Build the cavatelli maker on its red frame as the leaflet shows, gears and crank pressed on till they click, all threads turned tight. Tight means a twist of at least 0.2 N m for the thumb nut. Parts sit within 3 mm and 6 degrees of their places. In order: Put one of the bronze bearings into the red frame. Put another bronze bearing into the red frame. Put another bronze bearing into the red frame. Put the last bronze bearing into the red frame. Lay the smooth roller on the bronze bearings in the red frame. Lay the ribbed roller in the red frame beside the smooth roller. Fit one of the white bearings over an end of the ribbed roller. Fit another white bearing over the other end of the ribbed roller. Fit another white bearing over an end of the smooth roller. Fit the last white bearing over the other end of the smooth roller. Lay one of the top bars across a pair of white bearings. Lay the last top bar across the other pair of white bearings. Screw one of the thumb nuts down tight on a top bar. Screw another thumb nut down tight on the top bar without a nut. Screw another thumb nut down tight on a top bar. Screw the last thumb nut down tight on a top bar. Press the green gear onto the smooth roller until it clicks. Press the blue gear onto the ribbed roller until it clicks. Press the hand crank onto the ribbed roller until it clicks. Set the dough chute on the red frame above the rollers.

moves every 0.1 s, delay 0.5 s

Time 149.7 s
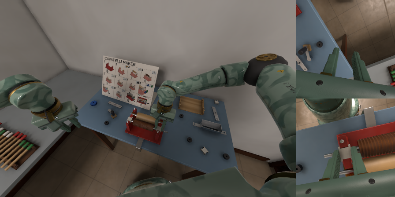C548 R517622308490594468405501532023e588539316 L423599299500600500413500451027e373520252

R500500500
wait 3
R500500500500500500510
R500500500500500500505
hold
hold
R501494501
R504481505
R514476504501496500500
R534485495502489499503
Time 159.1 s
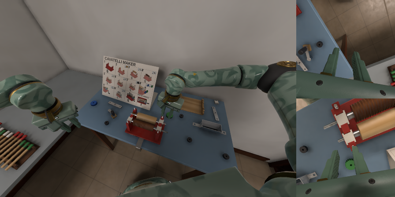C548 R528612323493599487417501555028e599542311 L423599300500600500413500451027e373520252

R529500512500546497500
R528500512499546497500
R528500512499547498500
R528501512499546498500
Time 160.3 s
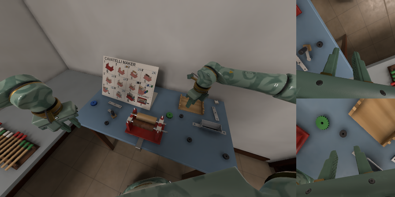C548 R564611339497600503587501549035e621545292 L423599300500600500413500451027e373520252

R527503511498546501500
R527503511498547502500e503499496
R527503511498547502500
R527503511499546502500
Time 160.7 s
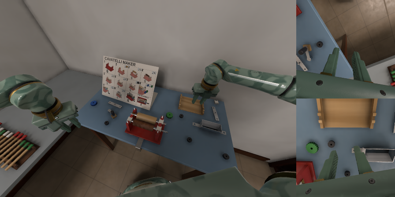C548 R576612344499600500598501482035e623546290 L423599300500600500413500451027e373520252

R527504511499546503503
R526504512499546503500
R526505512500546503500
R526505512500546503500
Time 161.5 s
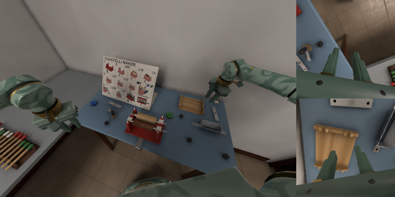C548 R598616354492600500501500400038e625548286 L423599300500600500413500451027e373521253

R527507512503546502500
R528508512503546501500
R528510513502544501500
R529515513502539501500
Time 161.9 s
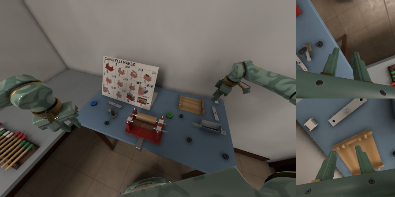C548 R610618359491599507438500422041e626550285 L423599300500600500413500451027e373521253

R527520513502532501500
R520523510502520500500
R511521507501509499500
R504512503501503499500
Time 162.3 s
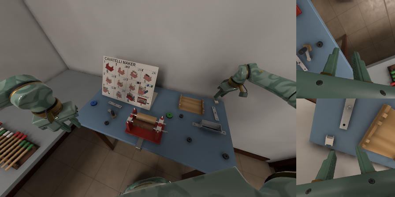C548 R621622365497599515402500478041e625552285 L423599300500600500413500451027e373521253

hold
hold
R500499500
hold
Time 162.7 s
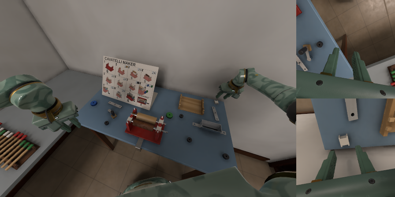C548 R630630369502599517401499516041e620557290 L423599300500600500413500451027e373520252

hold
hold
R499514499
R499528498
R500529499
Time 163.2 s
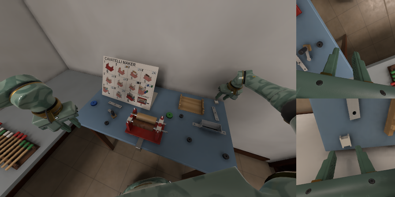C548 R632633370503598517402500519041e618559291 L423599300500600500413500451027e373520253

R501518501500500500500
R501509501
R501503501
R500501500
hold
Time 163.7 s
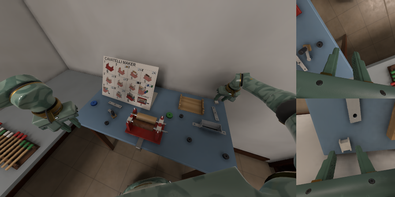C548 R631637370503598517402500519041e616562292 L423599300500600500413500451027e373521253

hold
R500499500500500500460
hold
hold
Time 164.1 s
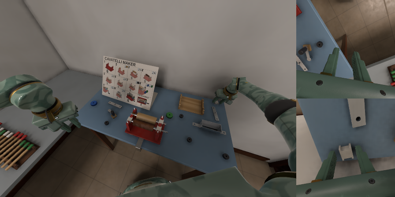C548 R632644370503598517402500519041e612565295 L423599300500600500413500451027e373520253

hold
hold
hold
R493486498500497500500
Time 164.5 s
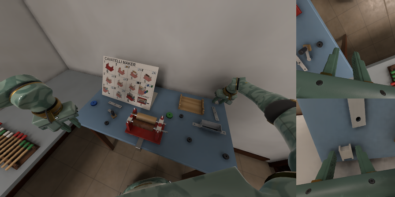C548 R631644370503598517402500519039e612565295 L423599300500600500413500451027e373521253

R484473496500493500500
R468472491500481500500
R455479488499468500500
R454487488499459500500e511488492
R459491489499456500500
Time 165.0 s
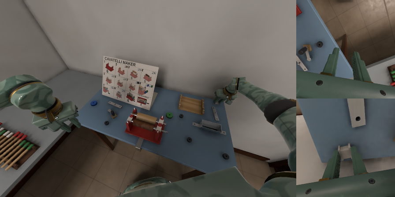C548 R631644370503598517402500518023e612565295 L423599300500600500413500451027e373520252

R463493489500455500500
R464492490500456500500
R464492490500456500500
R463493490500456500500
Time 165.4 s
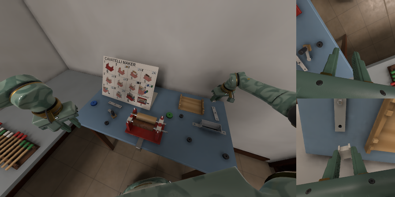C548 R617634367498598517401501484023e621559288 L423599300500600500413500451027e373521253

R464494489500455499500
R465494489500455499500
R465493489500455500500
R465493489500456500500
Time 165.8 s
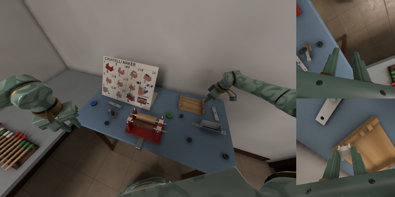C548 R601630363488599512431500428023e623556287 L423599300500600500413500451027e373521253

R466494489500456499500
R466494489500455499500
R466494489500456500500
R467494489500456500500
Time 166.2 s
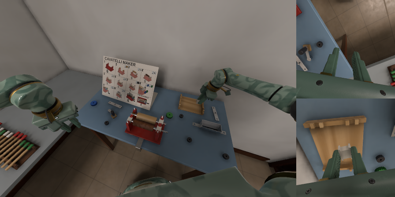C548 R586628358483599502490500401023e620555290 L423599300500600500413500451027e373520253

R467494489500456500500
R468493490500456499500
R468493491500456499500e479491518
R468494491500456500500e478489518
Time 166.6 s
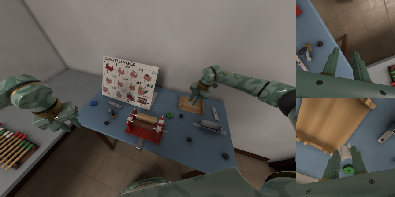C548 R572625354486599491552500415023e616554296 L423599300500600500413500451027e373520253

R468494491500456500500
R468494490500456500500
R467494491500456500500
R467494492500456500500
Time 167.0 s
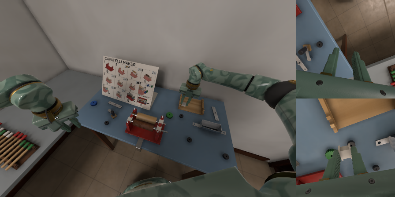C548 R558622350494599484593500464023e608553303 L423599300500600500413500451027e373520253

R467494492501456500500
R467494492501456500500
R467494492500456501500
R467494492500456501500
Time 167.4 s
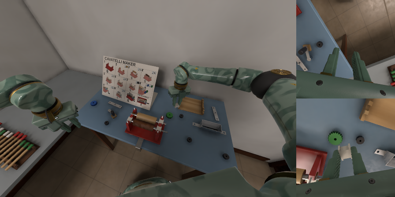C548 R544620346505598483596500528023e599548310 L423599300500600500413500451027e373520252

R466494493500456500500
R466494493501457500500
R466494492501456500500
R466494492500456500500
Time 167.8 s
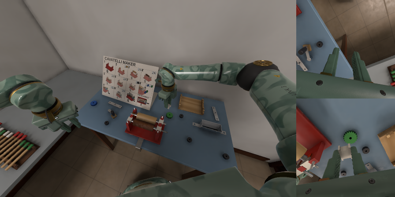C548 R531617343515598490559500581023e587544316 L423599300500600500413500451027e373520253

R465494493500456500500
R465495493500456500500
R463495492500456501500
R461495491501457501500
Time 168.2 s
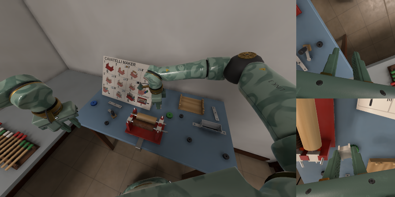C548 R516615340517598500498500600023e575540320 L423599300500600500413500451027e373520252

R459498490501462501500
R458501490500469500500
R467508492500480500500
R479514494500491501500
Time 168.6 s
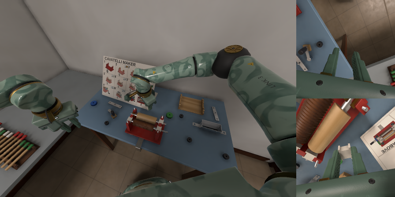C548 R501613337514598511437501578023e563535321 L423599300500600500413500451027e373520252

R491511497500497501500
hold
hold
hold
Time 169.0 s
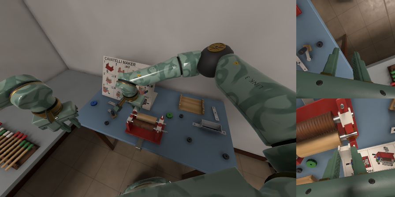C548 R484613333507598516407501537023e550533320 L423599300500600500413500451027e373520253

hold
R501502500499500501500
R501504500499500503500
R501505500499501503500
R501505500499501502500
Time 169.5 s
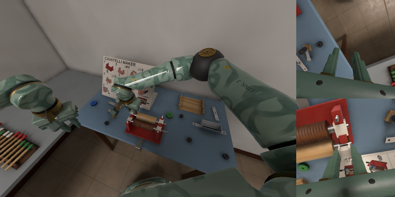C548 R480617332506599516405500532023e545536319 L423599300500600500413500451027e373520253

R500505500
R499503501
R499502502
R499503503
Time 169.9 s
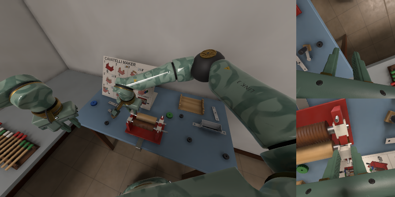C548 R480618332503599515406498533023e547537319 L423599300500600500413500451027e373520252

R500501503
R500501503502500499500
R500502502503500497500
R500504502504500496500
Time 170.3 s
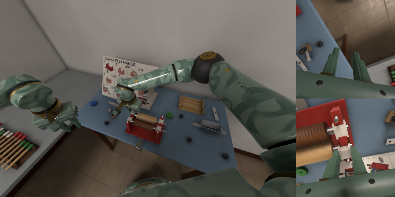C548 R480620333502599514406497533023e547539320 L423599300500600500413500451027e373520253

R500506501
R500506501502500499500
R500506500501500499500
R500504500501500499500
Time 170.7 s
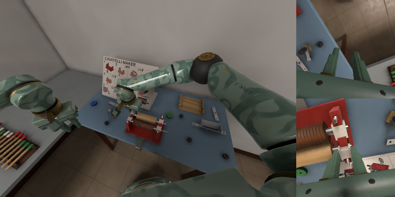C548 R480620333504599515406498533023e546540320 L423599300500600500413500451027e373521253

hold
hold
R500500500
hold
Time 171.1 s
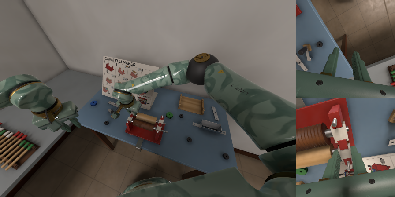C548 R480623333507598518406501533023e544540319 L423599300500600500413500451027e373520253

hold
hold
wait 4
R500500500500500500510
R500500500500500500506
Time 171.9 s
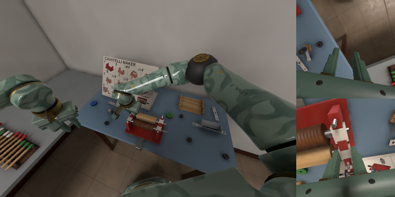C548 R480623333508598518406501533023e543540319 L423599300500600500413500451027e373520253

R500499499
R501489497
R503475496500501500500
R518471497500507500500
R540476501499515500500
R556485504498526501500
R563492506497535501500
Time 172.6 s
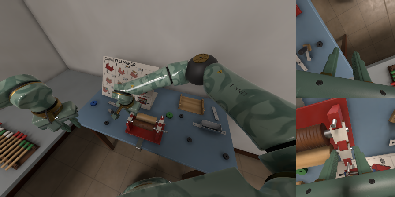C548 R480623333508598518406501533033e543540319 L423599300500600500413500451027e373520252

R564497506497539502503
R564500506498541502504
R564502506498542502500
R564503506498542502500
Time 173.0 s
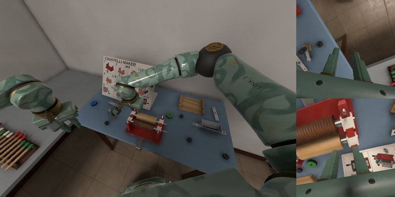C548 R488613332509598517410501543029e551532320 L423599300500600500413500451027e373520253

R562504506499542502500
R561504506499541502503
R562505507500541502500
R562506507500541502500
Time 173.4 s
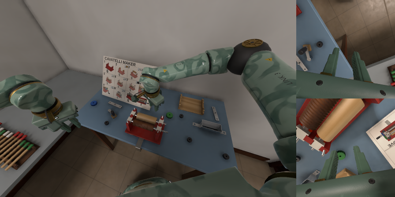C548 R511610334513599510438500578033e575531319 L423599300500600500413500451027e373520252

R562507507501541502500
R560506508501540502500
R560507508502540502500
R561509508502541502503
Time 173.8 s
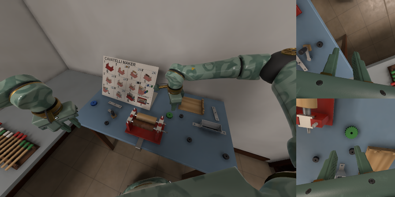C548 R540612337511599499502501600036e598535311 L423599300500600500413500451027e373520252

R561510508502541501500
R561511509503541501500
R559512509503540501500
R559514508503539500500
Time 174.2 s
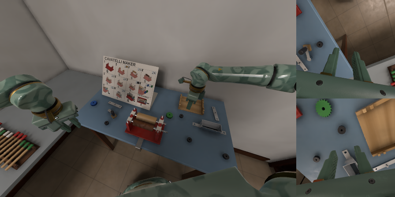C548 R566615340506600495559501581036e616538298 L423599300500600500413500451027e373520252

R554517508502531499500
R547520507502522499500
R532523505502513499500
R516524502
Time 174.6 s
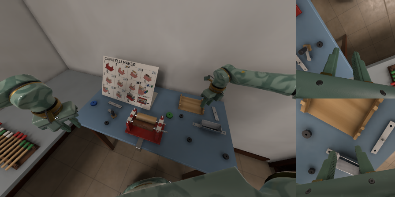C548 R592619344501600496595501533039e626541286 L423599300500600500413500451027e373520252

R505517501500501500500
R501507500500500500500
R499501500
hold
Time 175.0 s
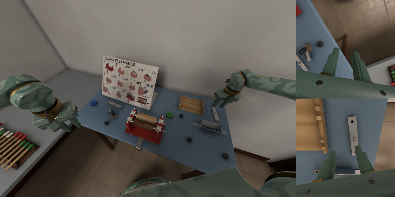C548 R615627347500600499599500486039e629543281 L423599300500600500413500451027e373520252

hold
hold
hold
R499500500
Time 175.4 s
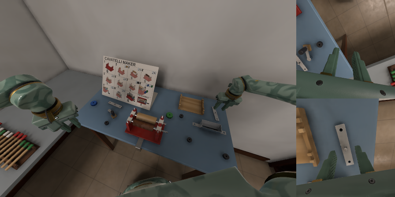C548 R619634348500600500598500481039e628546283 L423599300500600500413500451027e373520252

hold
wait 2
R499514496
R499527493
R499527495
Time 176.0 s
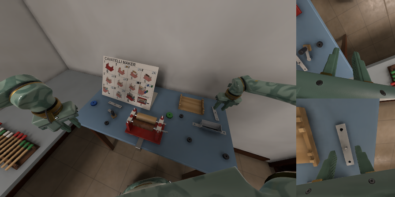C548 R619634348500600500598500481039e627546283 L423599300500600500413500451027e373520253

R500518498
R500510499
R501504499501500500461
R500501500
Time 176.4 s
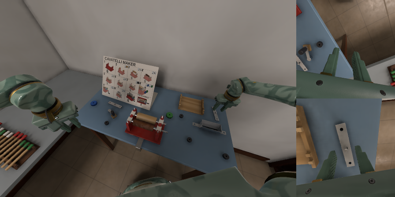C548 R619638347500600500598500481039e627547283 L423599300500600500413500451027e373520253

hold
hold
R499497500500499500500
R496484499500498500500
